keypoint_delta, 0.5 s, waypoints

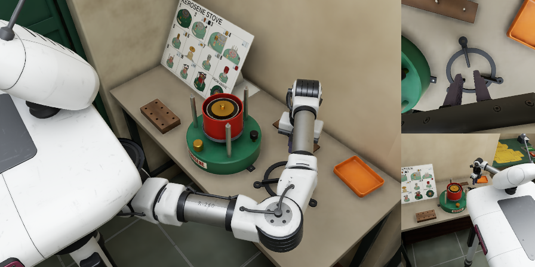R 216 863 718, 0 100 0, 90 0 -43, 22. Base. Camera 1773, -6 73 68, 100 8 0

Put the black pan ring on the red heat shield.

R498591499501501499501501499 B500500500
